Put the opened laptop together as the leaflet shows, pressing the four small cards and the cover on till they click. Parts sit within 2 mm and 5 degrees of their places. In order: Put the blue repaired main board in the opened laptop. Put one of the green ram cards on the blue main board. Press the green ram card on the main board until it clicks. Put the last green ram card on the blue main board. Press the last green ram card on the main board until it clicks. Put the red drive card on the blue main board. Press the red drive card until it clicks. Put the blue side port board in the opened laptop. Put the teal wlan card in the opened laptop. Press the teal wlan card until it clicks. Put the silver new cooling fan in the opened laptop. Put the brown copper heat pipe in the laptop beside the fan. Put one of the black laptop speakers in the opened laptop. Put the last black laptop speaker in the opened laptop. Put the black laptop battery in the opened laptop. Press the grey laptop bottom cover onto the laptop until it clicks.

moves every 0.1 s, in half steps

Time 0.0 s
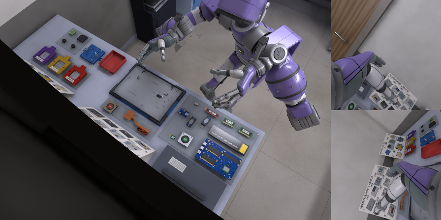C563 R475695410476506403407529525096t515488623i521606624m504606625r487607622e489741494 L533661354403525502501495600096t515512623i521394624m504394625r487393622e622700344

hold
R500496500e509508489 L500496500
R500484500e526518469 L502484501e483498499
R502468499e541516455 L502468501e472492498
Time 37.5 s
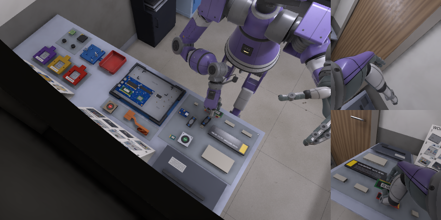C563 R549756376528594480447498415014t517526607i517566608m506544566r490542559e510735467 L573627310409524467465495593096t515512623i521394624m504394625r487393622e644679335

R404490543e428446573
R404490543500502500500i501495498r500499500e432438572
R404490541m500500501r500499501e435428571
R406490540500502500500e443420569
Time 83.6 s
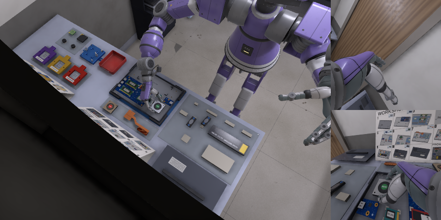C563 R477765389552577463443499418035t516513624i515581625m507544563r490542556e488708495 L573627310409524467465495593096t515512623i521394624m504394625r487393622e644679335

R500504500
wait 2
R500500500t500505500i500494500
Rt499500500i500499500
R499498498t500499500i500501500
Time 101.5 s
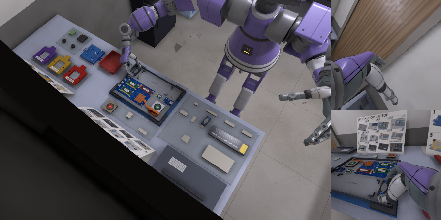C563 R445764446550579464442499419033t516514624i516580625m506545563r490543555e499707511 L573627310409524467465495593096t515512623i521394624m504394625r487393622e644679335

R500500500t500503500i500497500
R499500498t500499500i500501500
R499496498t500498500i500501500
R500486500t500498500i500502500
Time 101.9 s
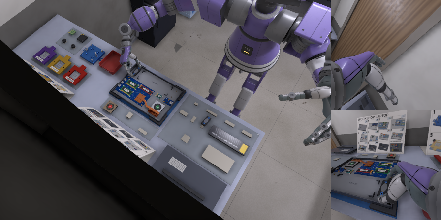C563 R445764446550579464442499419035t516513624i515581626m506545563r490543555e499707511 L573627310409524467465495593096t515512623i521394624m504394625r487393622e644679335

R503472497t500497500i500502500
R519458486t500496500i500503500m500500501r500500501
R540452472498500499500m500499505r500499505
R564460454495502497500t499499500m500498507
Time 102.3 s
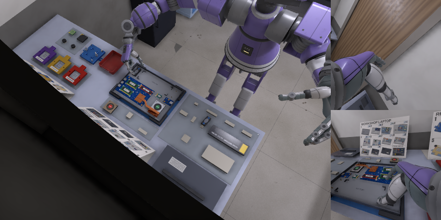C563 R451755441550578463441499419040t516509624i515584626m506544566r490542559e501703516 L573627310409524467465495593096t515512623i521394624m504394625r487393622e644679335

R579474441494502495500m500499507r500499505e529496529
R583484436493502496500m500500506r500499505e523498520
R587488433493502496500r500499505
R583488436494502495500
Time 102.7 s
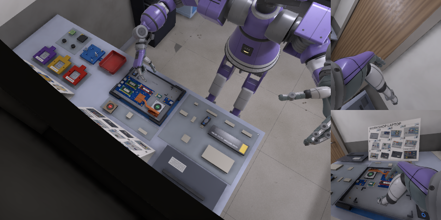C563 R470751427551576459440497420040t515509624i515585626m506543573r490541565e506703521 L573627310409524467465495593096t515512623i521394624m504394625r487393622e644679335

R583488436494500495500m500500501
R585490435493500498500
R585492435493502498500e487488498
R583494436e476488488
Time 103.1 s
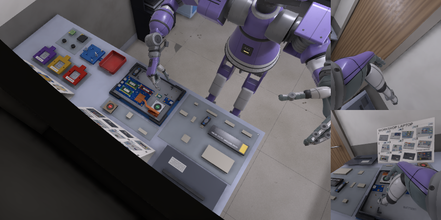C563 R486749414552573456439495421040t515509624i515585626m506543574r490541566e505701521 L573627310409524467465495593096t515512623i521394624m504394625r487393622e644679335

R585498435498502499500e486516479
R585504435498502501500e516560470
R587508435499502504500
R587508433500504506500
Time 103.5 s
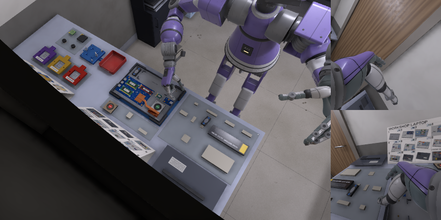C563 R507750397550573454438493421040t515509624i515585626m506543574r490541566e508713514 L573627310409524467465495593096t515512623i521394624m504394625r487393622e644679335

R585512433500504506500
R585510433500502506500
R585512433502502506500
R585514435502502506500
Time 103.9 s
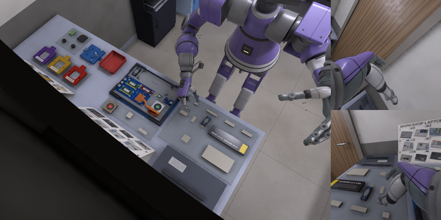C563 R526753382546576454437491423040t515509624i515585626m506543574r490541566e524733499 L573627310409524467465495593096t515512623i521394624m504394625r487393622e644679335

R583516436500502506500
R575524443
R560534455501502504500
R533536476
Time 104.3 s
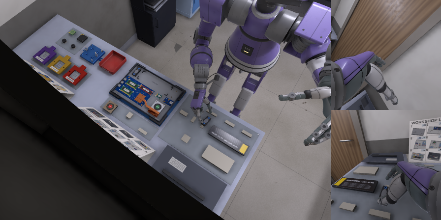C563 R540759371543577453436489424040t515509624i515585626m506543574r490541566e540741486 L573627310409524467465495593096t515512623i521394624m504394625r487393622e644679335

R510530493
R501518502
hold
hold
hold
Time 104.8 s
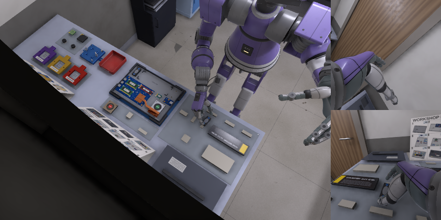C563 R541762370543577453436489424040t515509624i515585626m506543574r490541566e542742486 L573627310409524467465495593096t515512623i521394624m504394625r487393622e644679335

R498504501
R498510499
R498518499
R499524498
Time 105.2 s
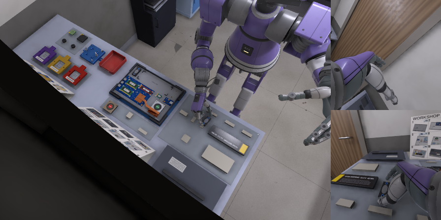C563 R540764370543577453436489424040t515509624i515585626m506543574r490541566e542742486 L573627310409524467465495593096t515512623i521394624m504394625r487393622e644679335

R499520498
R499512498
R499506498
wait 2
Rt499505500i500495500
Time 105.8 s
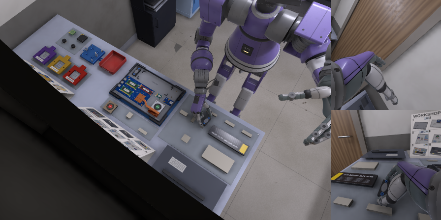C563 R540767370543577453436490424040t516509624i515585626m506543574r490541566e542742486 L573627310409524467465495593096t515512623i521394624m504394625r487393622e644679335

hold
Ri500495500
Rt499499500i500495500
Rt499503500i500497500
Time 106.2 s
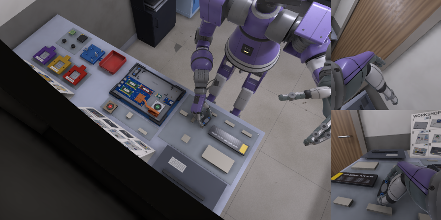C563 R540767370543577453436490424035t517511625i515579626m506543574r490541566e542742486 L573627310409524467465495593096t515512623i521394624m504394625r487393622e644679335

Rt499508499i500493499m500500497r500500498
R500502500t499511499i501491499r500500497
Rm500500497r500500497
Rt499512499i501489499m500500497r500500497
Rm500500497r500500497
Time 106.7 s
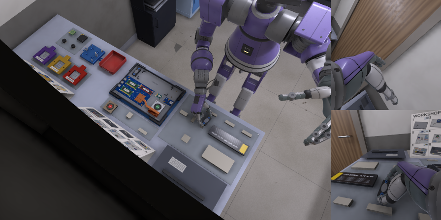C563 R540767370543577453436490424034t517512624i516579625m506543571r490541562e542742486 L573627310409524467465495593096t515512623i521394624m504394625r487393622e644679335

Rt498511499m500500497r500500497
hold
Rm500500497r500501497
Rt499506500i500495500m500500499r500500499
Rt501500500i500500501m500500501r500500501
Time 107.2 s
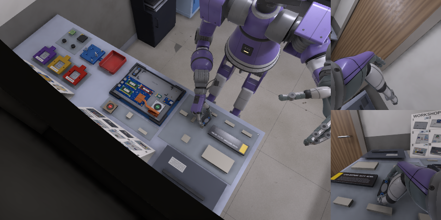C563 R540767370543577453436490424034t517512624i515579626m506543566r490541558e542742486 L573627310409524467465495593096t515512623i521394624m504394625r487393622e644679335

Rt500499500i500501500m500500502
Rt500498500i500501500
Rt499498500i500502499
Rt499497500i500502500
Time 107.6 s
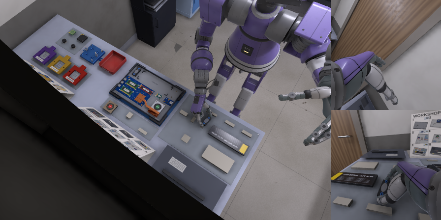C563 R540767370543577453436489424037t518511624i515581625m506543568r490541559e542742486 L573627310409524467465495593096t515512623i521394624m504394625r487393622e644679335

Rt499496500i500503500
Rt499495500i500502500
hold
Rt498496500
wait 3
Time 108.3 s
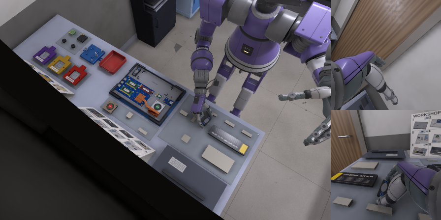C563 R540767370543577453436490424042t518507625i515584626m506543568r490541559e542742486 L573627310409524467465495593096t515512623i521394624m504394625r487393622e644679335

R501490502t497498499
R501480504
R501476502t499501500i500501500m500500502r500499502
R502478501t500503501m500500504r500499504
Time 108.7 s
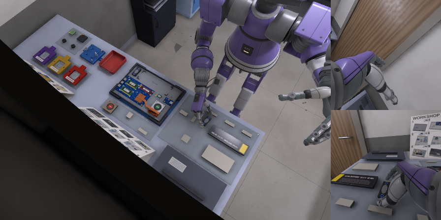C563 R540764370543577453436489424043t515505624i515584625m506543568r490541560e542742486 L573627310409524467465495593096t515512623i521394624m504394625r487393622e644679335

R502484501m500500505r500499505
R500494500t500502500r500500504
Rm500500502
hold
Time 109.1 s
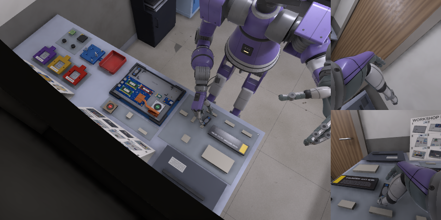C563 R540762370543577453436489424041t515508625i515585625m506543573r490540565e542742486 L573627310409524467465495593096t515512623i521394624m504394625r487393622e644679335

Rm500500501r500500501
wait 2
R500506500
R499512498
R499522498
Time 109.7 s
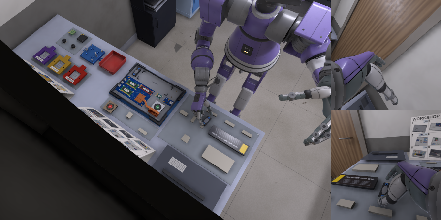C563 R540764370543577453436489424040t515508624i515585625m506543574r490540566e542742486 L573627310409524467465495593096t515512623i521394624m504394625r487393622e644679335

R499526496
R499524498
R499514498
R500510500
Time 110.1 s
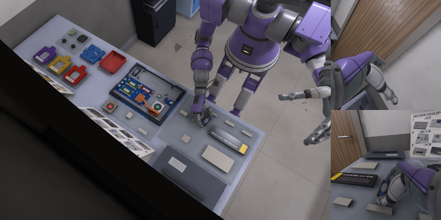C563 R540767370543577453436489424041t518508624i515585625m506543574r490540566e542742486 L573627310409524467465495593096t515512623i521394624m504394625r487393622e644679335

Rt497501500
hold
Rt495501500
Rt496503500i500498500
Rt497505500i500495500
Rt497505500
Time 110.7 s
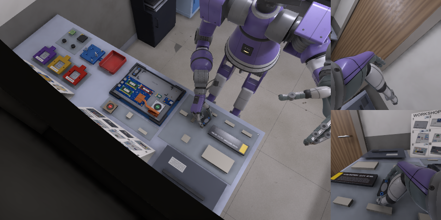C563 R540767370544577454436490424038t518510624i515581626m506543574r490540566e541742486 L573627310409524467465495593096t515512623i521394624m504394625r487393622e644679335

Ri500495500
Rt496505500i500495500
Rt496500500i500499500
Rt496505500i500496500m500500499r500500499
Rt497509500i501492499m500500497r500500497
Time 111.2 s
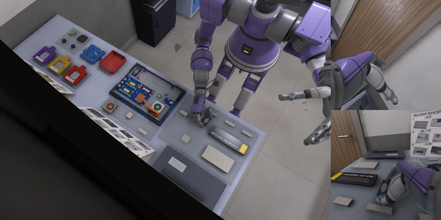C563 R540767370544577453436490424036t519510624i515579626m506543574r490540566e542742486 L573627310409524467465495593096t515512623i521394624m504394625r487393622e644679335

Rt497511500i501491499
Rt497513499i501490499m500500497r500500497
Rm500500497r500500497
Rm500500497r500500497
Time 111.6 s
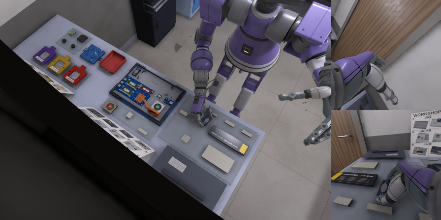C563 R540767370544577453436490424034t519511625i515577626m506543570r490540562e542742486 L573627310409524467465495593096t515512623i521394624m504394625r487393622e644679335

Rm500500497r500500497
R500504500
R500492500m500500497r500501497
R498476501
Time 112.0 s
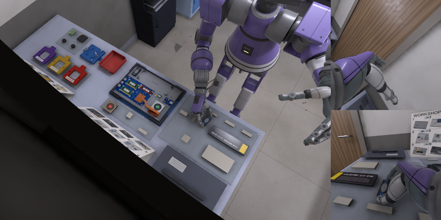C563 R540767370543577454436490424034t519512624i515578626m506543567r490540559e542742486 L573627310409524467465495593096t515512623i521394624m504394625r487393622e644679335

R490450507498500499500m500500497
R478434519t501511499m500501498r500501499
R456444540500496494500
R434464559501492489500
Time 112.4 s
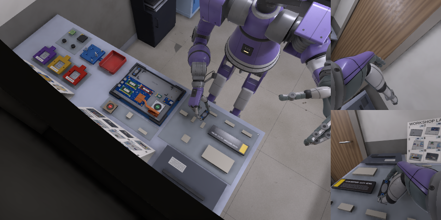C563 R535755375545576453437491423034t516512624i515578626m506544564r490542557e535740489 L573627310409524467465495593096t515512623i521394624m504394625r487393622e644679335

R422478569501492489500t502511499m500501499r500501499
R420488569502492491500
R420496569505492494500
R419504572505494496500
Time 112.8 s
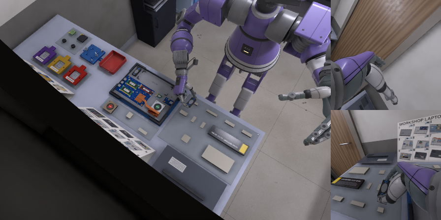C563 R518752391553574458441496419035t517512624i515578626m506545563r490543556e515725505 L573627310409524467465495593096t515512623i521394624m504394625r487393622e644679335

R423510571508494500500
R422516569511494503500
R433528557510494505500
R448540544507496504500
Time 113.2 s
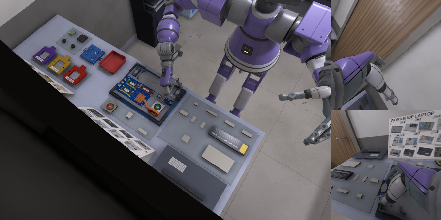C563 R502756406553577465445500417035t517512624i515578626m506545563r490543556e502705515 L573627310409524467465495593096t515512623i521394624m504394625r487393622e644679335

R472540525505498503500
R492532509
R500518500
Rt502511499i500490498
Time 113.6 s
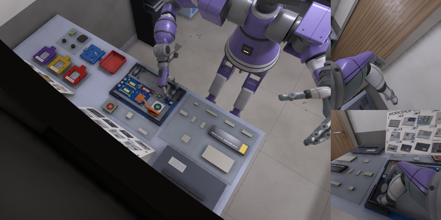C563 R498762409553578467446502416035t517512624i515578626m506545563r490543556e501704515 L573627310409524467465495593096t515512623i521394624m504394625r487393622e644679335

hold
hold
R502502499502500499500
R502502499501502498500
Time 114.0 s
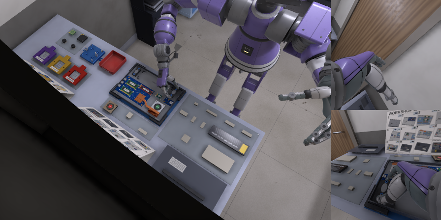C563 R498763409553579467446502416035t519512624i514578625m506545563r490543556e501704515 L573627310409524467465495593096t515512623i521394624m504394625r487393622e644679335

R500504500501504498500
R501508502501504498500
R501510502
R500508500
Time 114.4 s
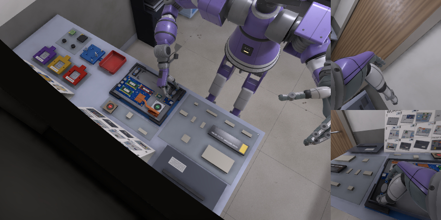C563 R499764409553578467444504417035t519512624i514578625m506545563r490543556e502705515 L573627310409524467465495593096t515512623i521394624m504394625r487393622e644679335

hold
R500504500t498511499
hold
hold
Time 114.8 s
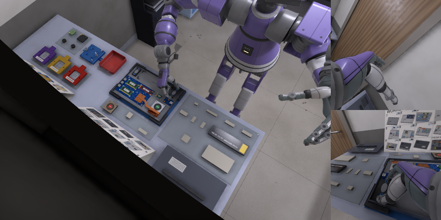C563 R499764409553578467444503417035t519511624i514577625m506545563r490543556e502706515 L573627310409524467465495593096t515512623i521394624m504394625r487393622e644679335

R500500500
R500496500
R500494500
R500494500
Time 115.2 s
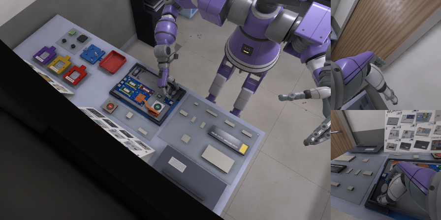C563 R499764409553578467444504417035t517512624i514577625m506545563r490543556e502705515 L573627310409524467465495593096t515512623i521394624m504394625r487393622e644679335

R500496500t501512499
hold
hold
R500502500
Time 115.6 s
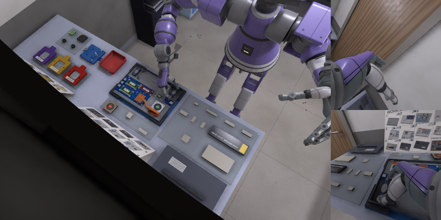C563 R499763409553578467444504417035t518512624i514577625m506545563r490543556e502705515 L573627310409524467465495593096t515512623i521394624m504394625r487393622e644679335

R502504499499500502500
R502508499t498508499i502489499
R502508501
Rt498508499
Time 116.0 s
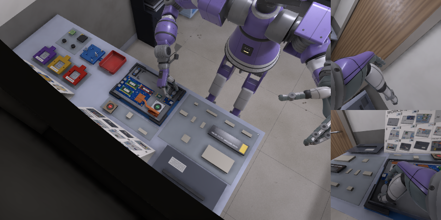C563 R499764408552578466444502417028t518517624i515575625m506545563r490543556e502706515 L573627310409524467465495593096t515512623i521394624m504394625r487393622e644679335

hold
hold
R502502499t499504500i500494500
Rt500499500i500499500
R500500500i500501500
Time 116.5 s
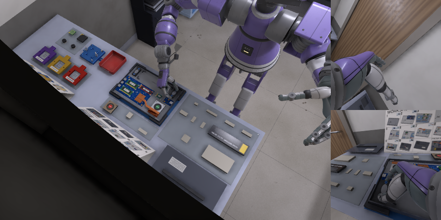C563 R499764408552578467444503417028t518517624i515576626m506545563r490543556e502706515 L573627310409524467465495593096t515512623i521394624m504394625r487393622e644679335

R500498500t500498500i500502500
R500488500t500497500i500502500
R503476497t500496500i500503500
R515460487t499492500i500508500m500499504r500499504
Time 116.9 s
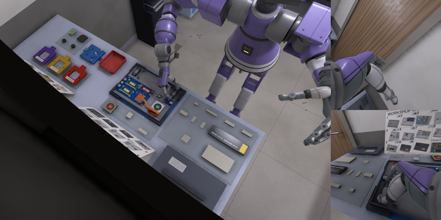C563 R499760408552578467444503417034t518514624i515580625m506545563r490543556e502705515 L573627310409524467465495593096t515512623i521394624m504394625r487393622e644679335

R531450472499500498500t498493500m500498507r500497506
R553456453497500497500m500498507r500497507
R567472439497500497500m500500506r500499506
R573482431497500497500t499499500m500500505
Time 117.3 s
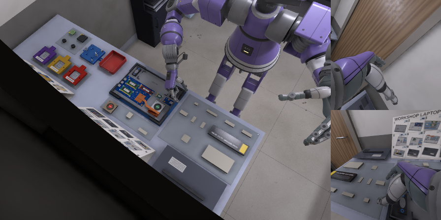C563 R511752397554577465444502417042t516508624i515586626m506543572r490540564e504713510 L573627310409524467465495593096t515512623i521394624m504394625r487393622e644679335

R575484428496500495500
R577486427r500500501
R577488427497500497500
R573492431
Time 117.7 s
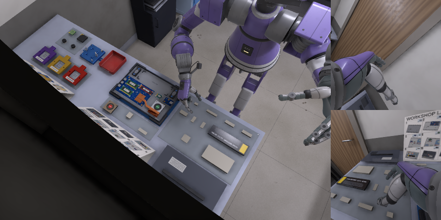C563 R528749380556574464444502417042t515507624i515586626m506543574r490540566e512730494 L573627310409524467464495593096t515512623i521394624m504394625r487393622e644679335

R575498430
R575502430501502504500
R575506430502502506500
R577510429502500506500
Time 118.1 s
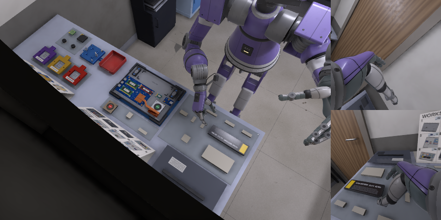C563 R544750364554576464443502418042t515507624i515586626m506543574r490540566e525741474 L573627310409524467464495593096t515512623i521394624m504394625r487393622e644679335

R575514430504500507500
R577514429504500507500e529508414
R574516432504500507500e497496418
R562528440502500506500e488490431
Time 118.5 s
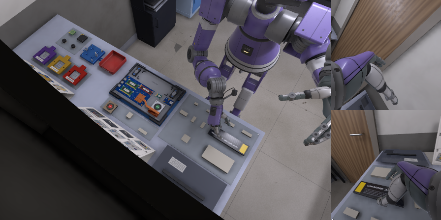C563 R561754349550580467443501418042t515507624i515586626m506543574r490540566e531743456 L573627310409524467465495593096t515512623i521394624m504394625r487393622e644679334

R549536454501500504500e500492452
R527536478e509498481
R508530493e506500500
R501516502500500500500
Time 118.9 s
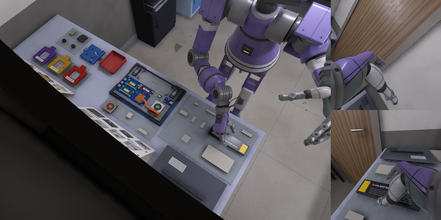C563 R565761344549581467443501418042t515507624i515586626m506543574r490540566e532742450 L573627310409524467465495593096t515512623i521394624m504394625r487393622e644679335

R499506502
R498502501
hold
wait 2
R500504500
